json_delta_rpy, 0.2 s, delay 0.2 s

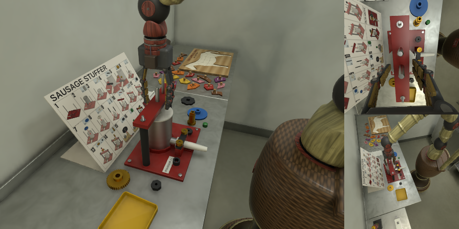R 546 162 208, 0 -1 -100, -96 -28 1, 68. Camera 185 618 560, 45 -68 -58, -83 -56 2

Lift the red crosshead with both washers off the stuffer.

{"arm": {"position": {"x": -0.3, "y": 0.0, "z": 0.3}, "grip": 0.27}}
